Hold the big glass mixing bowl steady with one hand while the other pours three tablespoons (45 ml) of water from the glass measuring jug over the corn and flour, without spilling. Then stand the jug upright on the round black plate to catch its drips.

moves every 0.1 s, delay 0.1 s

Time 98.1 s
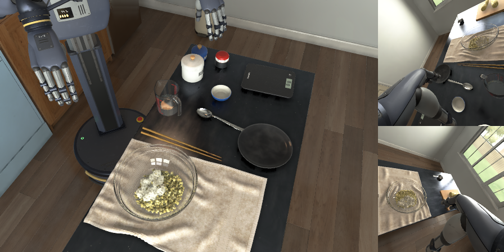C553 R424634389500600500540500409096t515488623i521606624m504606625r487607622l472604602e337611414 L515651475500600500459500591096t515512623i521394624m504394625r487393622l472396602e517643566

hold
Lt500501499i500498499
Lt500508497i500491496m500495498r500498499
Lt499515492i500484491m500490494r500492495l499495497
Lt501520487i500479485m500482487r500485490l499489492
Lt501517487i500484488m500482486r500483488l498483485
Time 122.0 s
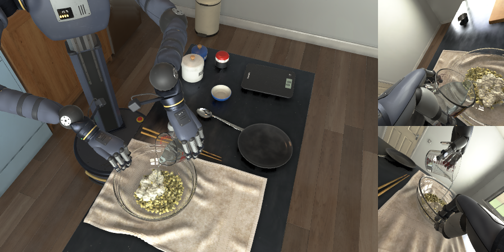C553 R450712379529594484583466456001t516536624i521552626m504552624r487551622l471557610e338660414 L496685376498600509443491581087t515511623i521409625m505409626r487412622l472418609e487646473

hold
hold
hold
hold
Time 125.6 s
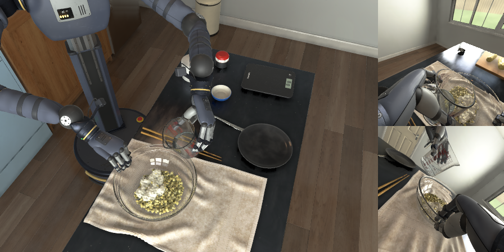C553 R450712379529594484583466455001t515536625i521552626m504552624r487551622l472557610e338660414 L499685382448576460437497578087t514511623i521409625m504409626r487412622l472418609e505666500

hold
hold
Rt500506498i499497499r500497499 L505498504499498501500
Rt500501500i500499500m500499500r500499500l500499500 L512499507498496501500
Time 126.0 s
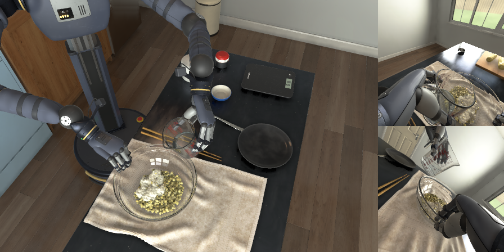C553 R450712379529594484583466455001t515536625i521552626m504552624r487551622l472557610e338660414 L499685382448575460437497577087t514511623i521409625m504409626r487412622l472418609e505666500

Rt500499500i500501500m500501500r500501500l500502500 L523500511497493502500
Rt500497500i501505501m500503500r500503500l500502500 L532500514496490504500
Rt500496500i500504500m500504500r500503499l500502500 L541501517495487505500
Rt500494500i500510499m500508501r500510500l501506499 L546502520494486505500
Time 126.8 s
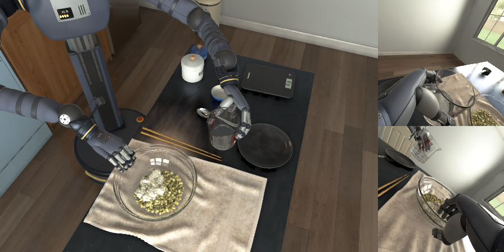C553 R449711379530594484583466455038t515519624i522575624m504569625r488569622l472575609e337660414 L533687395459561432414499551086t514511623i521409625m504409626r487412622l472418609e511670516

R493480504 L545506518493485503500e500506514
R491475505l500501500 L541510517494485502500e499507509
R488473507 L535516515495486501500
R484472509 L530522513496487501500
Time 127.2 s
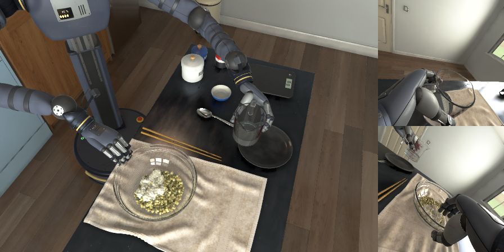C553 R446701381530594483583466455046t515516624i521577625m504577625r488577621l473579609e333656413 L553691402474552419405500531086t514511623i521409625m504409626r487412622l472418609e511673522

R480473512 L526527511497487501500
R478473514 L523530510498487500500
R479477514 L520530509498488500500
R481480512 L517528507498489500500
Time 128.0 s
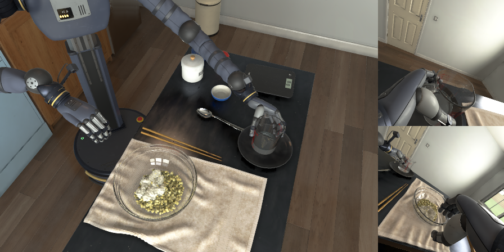C553 R433685389530594483583466455046t515516624i521577625m504577625r488577621l473579609e318647414 L571715409499547412400501502086t514511623i521409625m504409626r487412622l472418609e501685517

L499506500
L499502500
L499500501
hold
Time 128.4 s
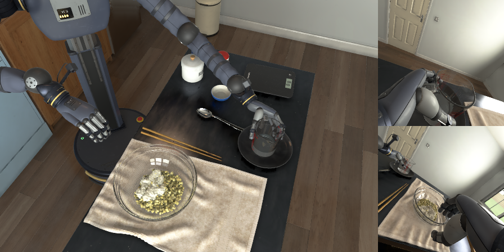C553 R432684389530594483583466455046t515516624i521577625m504577625r488577621l473579609e317647414 L571717408500547412400501501086t514511623i521409625m504409626r487412622l472418609e500686515

hold
hold
hold
R500500500
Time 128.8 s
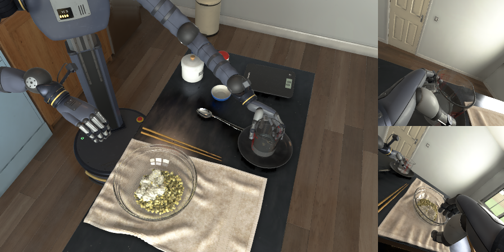C553 R432685389530594483583466455046t515516624i521577625m504577625r488577621l473579609e317647414 L571717409500547412400501501086t515511623i521409625m504409626r487412622l472418609e500686515

hold
hold
hold
L500501500t500485503i499514500m500507500r500501500
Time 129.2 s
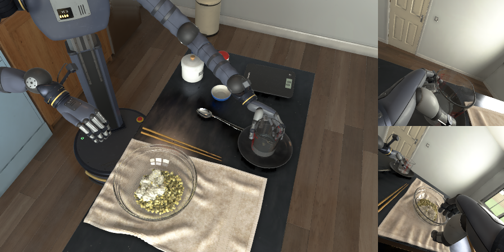C553 R433685389530594483583466455046t515516624i521577625m504577625r488577621l473579609e317647414 L571717409500547412400501501086t515511623i521409625m504409626r487412622l472418609e500686515

Lt500501500i500501500m500501500r500501500
Lt500501499i500498500m500499500r500498500l500498500
Lt500502499i500497500m500497500r500497500l500497500
Lt500502498i500497500m500496500r500496500l500497500
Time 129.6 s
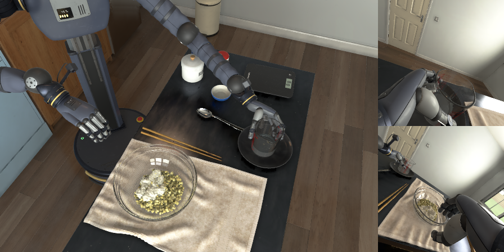C553 R432685389530594483583466455046t515516624i521577625m504577625r488577621l473579609e317647414 L571717409500547412400501501091t515513622i521407625m504408626r487411622l472416609e500686515

Lt500508496i500490500m500488500r500488500l501493499
Lt504516490i500481494m500480495r500482497l500483494
Lt504517489i500485494m500485495r500483496l501481491
Lt498512489i500492496m500491496r500486496l500485492
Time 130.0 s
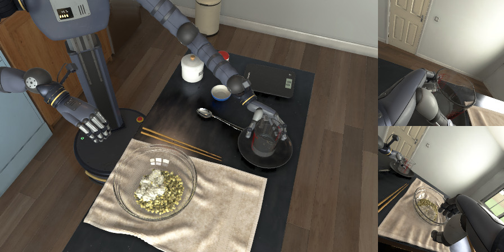C553 R432685389530594483583466455046t515516624i521577625m504577625r488577621l473579609e317647414 L571718409500547412400501501096t517526616i521392623m504391624r487395620l472403606e500687515

Lt495506492i500495496m500497498l499489493
Lt495502496i500496497l499494496
R500500500 Ll500496498
Lt499499501
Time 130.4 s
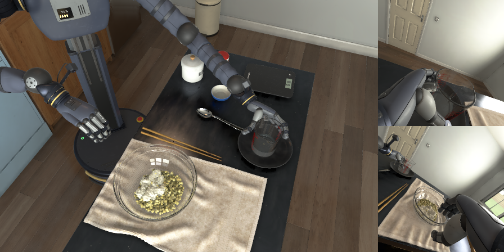C553 R432685389530594483583466455046t515516624i521577625m504577625r488577621l473579609e317647414 L571718408500547412400501501096t513535606i521387620m504386621r487385618l472389597e500687515

Lt500499501
Lt500499500
Lt500500499
Lt500501499
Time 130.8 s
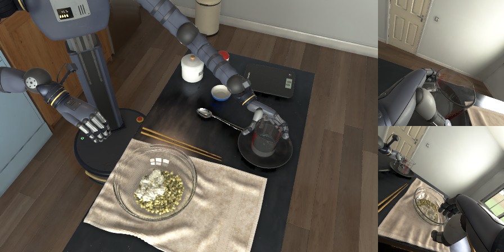C553 R432685389530594483583466455046t515516624i521577625m504577625r488577621l473579609e317647414 L571718408500547412400501501096t513533607i521387620m504386621r487385618l472388597e500687515

Lt501502498
Lt501503498
Lt501503498
Lt501503498
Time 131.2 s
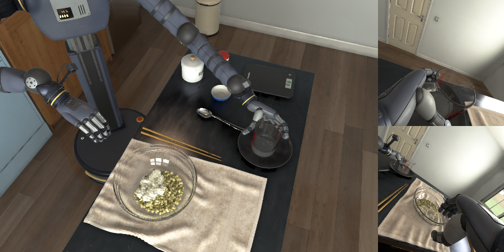C553 R432685389530594483583466455046t515516624i521577625m504577625r488577621l473579609e317647414 L571718409500547412400501501096t513535606i521387620m504386621r487385618l472388597e500687515

Lt501502498
hold
hold
Lt500501499
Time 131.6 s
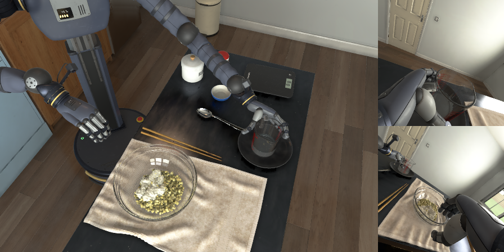C553 R432685389530594483583466455046t515516624i521577625m504577625r488577621l473579609e317647414 L571718409500547412400501501096t513537605i521387620m504386621r487385618l472388597e500687515

hold
hold
hold
Lt500501499
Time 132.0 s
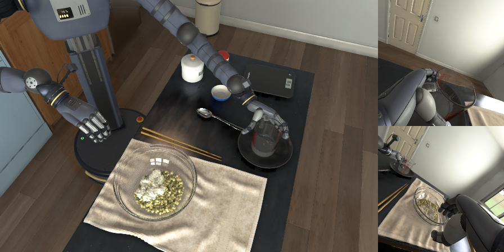C553 R432685389530594483583466455046t515516624i521577625m504577625r488577621l473579609e317647414 L571718409500547412400501501096t513537605i521387620m504386621r487385618l472388597e500687515

hold
hold
hold
hold
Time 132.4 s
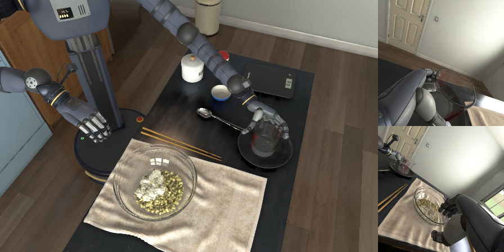C553 R432685389530594483583466455046t515516624i521577625m504577625r488577621l473579609e317647414 L571718409500547412400501501096t513537605i521387620m504386621r487385618l472388597e500687515

hold
hold
hold
hold
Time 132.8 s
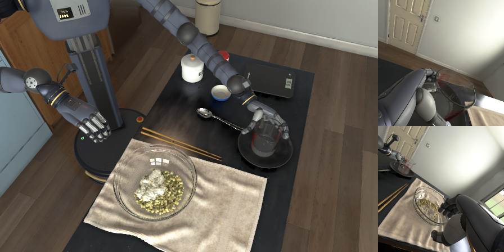C553 R432685389530594483583466455046t515516624i521577625m504577625r488577621l473579609e317647414 L571718409500547412400501501096t513537605i521387620m504386621r487385618l472388597e500687515

hold
hold
hold
hold
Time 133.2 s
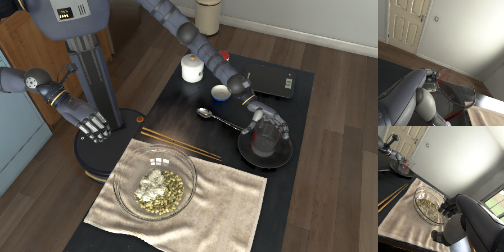C553 R432685389530594483583466455046t515516624i521577625m504577625r488577621l473579609e317647414 L571718409500547412400501501096t513537605i521387620m504386621r487385618l472388597e500687515

hold
hold
hold
hold
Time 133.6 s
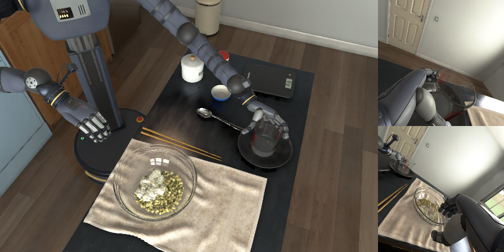C553 R432685389530594483583466455046t515516624i521577625m504577625r488577621l473579609e317647414 L571718409500547412400501501096t513537605i521387620m504386621r487385618l472388597e500687515

hold
hold
hold
hold
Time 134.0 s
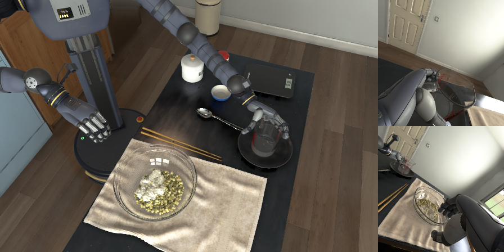C553 R432685389530594483583466455046t515516624i521577625m504577625r488577621l473579609e317647414 L571718409500547412400501501096t513537605i521387620m504386621r487385618l472388597e500687515

hold
Lt499501499
hold
hold
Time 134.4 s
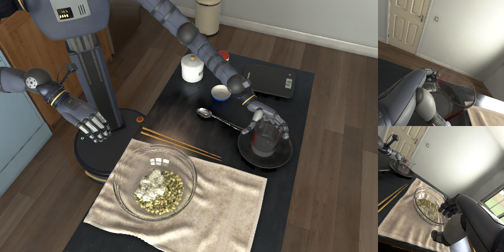C553 R432685389530594483583466455046t515516624i521577625m504577625r488577621l473579609e317647414 L571718409500547412400501501096t513537605i521387620m504386621r487385618l472388597e500687515

Lt500501499
hold
hold
hold
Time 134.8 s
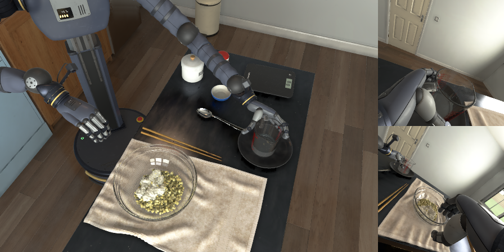C553 R432685389530594483583466455046t515516624i521577625m504577625r488577621l473579609e317647414 L571718409500547412400501501096t513537605i521387620m504386621r487385618l472388597e500687515

hold
L500499501t501501499
L499497503
R500500500 L500492506
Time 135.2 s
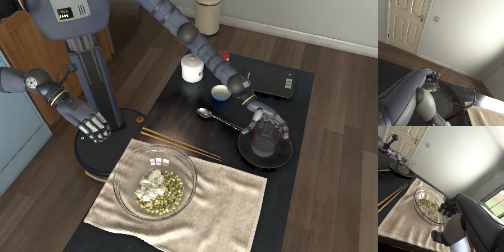C553 R432685389530594483583466455046t515516624i521577625m504577625r488577621l473579609e317647414 L571717409500547412400501501096t513537605i521387620m504386621r487385618l472388597e500687515

L500485509t501496505
L500478512t502490509
L500472515t501489510e511494524
L500466517t499489508e513490526
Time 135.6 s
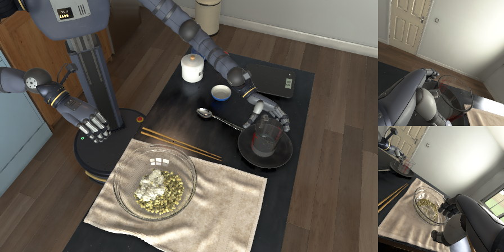C553 R432685389530594484583466455046t515516624i521577625m504577625r488577621l473579609e317647414 L571710413500547412400501501096t515530612i521387620m504386621r487385618l472388597e501687521

L500462518t499493504e513488526
L500463517t502495503
L500467515t501497501
L499475511
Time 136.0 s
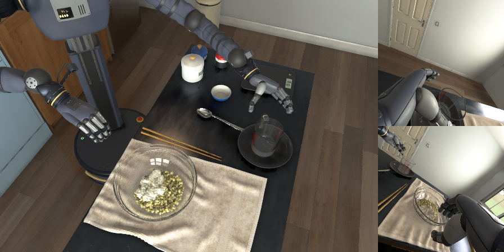C553 R432685389530594484583466455046t515516624i521577625m504577625r488577621l473579609e317647414 L571694421500547412400501501096t515521618i521387620m504386621r487385618l472388597e507682532

L500483507
L500491503
L500496501
hold
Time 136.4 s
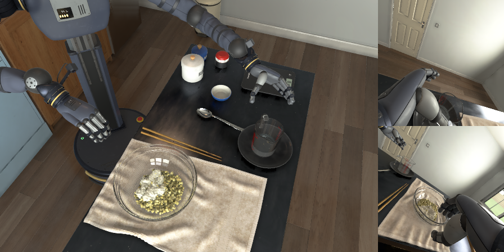C553 R432685389530594483583466455046t515516624i521577625m504577625r488577621l473579609e317647414 L571688424500547412400501501096t515520619i521387620m504386621r487385618l472388597e509679536

hold
hold
hold
L500501500
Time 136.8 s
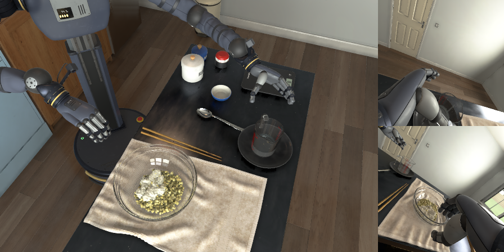C553 R432685389530594483583466455046t515516624i521577625m504577625r488577621l473579609e317647414 L571687424500547412400501501096t515520619i521387620m504386621r487385618l472388597e509679536

L501501500
hold
hold
hold
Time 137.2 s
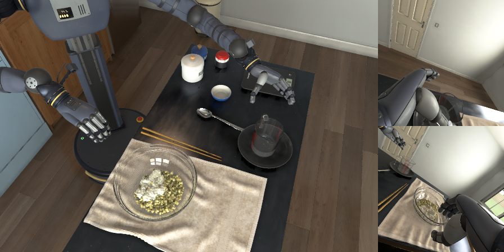C553 R432685389530594483583466455046t515516624i521577625m504577625r488577621l473579609e317647414 L571688424500547412400501501096t515520619i521387620m504386621r487385618l472388597e509679536

hold
hold
hold
hold
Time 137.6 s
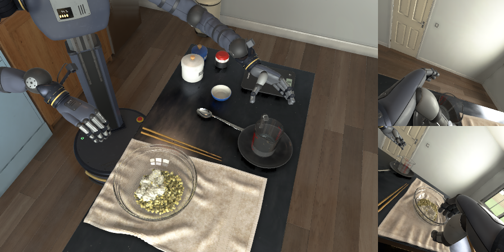C553 R432685389530594483583466455046t515516624i521577625m504577625r488577621l473579609e317647414 L571688424500547412400501501096t515520619i521387620m504386621r487385618l472388597e509679536

hold
hold
hold
hold
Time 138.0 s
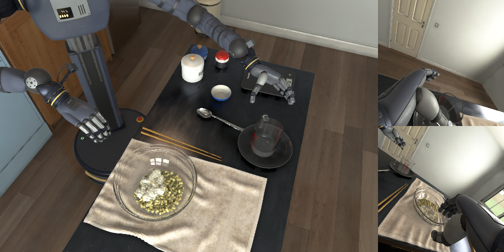C553 R432685389530594483583466455046t515516624i521577625m504577625r488577621l473579609e317647414 L571688424500547412400501501096t515520619i521387620m504386621r487385618l472388597e509679536

hold
hold
hold
hold
